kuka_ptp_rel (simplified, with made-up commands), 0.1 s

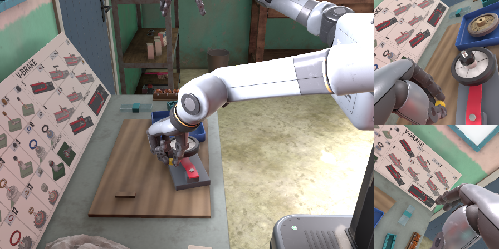R joints 84 71 -39 90 -103 96 -146, 575 -193 332, 0 0 -100, 100 0 0, 96, tips 17 -13 122, 29 106 123, 6 107 125, -18 107 121. L joints 114 87 -120 113 110 -33 -3, 589 252 93, -1 0 -100, -78 63 1, 4, tips 17 -34 123, 24 -56 125, 6 -53 124, -13 -41 58. Torso joints 470. Camera 522 952 581, 4 -87 -49, -100 -3 -1

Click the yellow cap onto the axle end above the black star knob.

L: PTP_REL {A1 2.19, A2 -0.72, A3 -0.45, A4 2.40, A5 -4.78, A6 -0.75, A7 8.51}
L: GRIP(0.0)
L: SET_ring({ring_x -0.1, ring_y -0.9, ring_z -1.0})
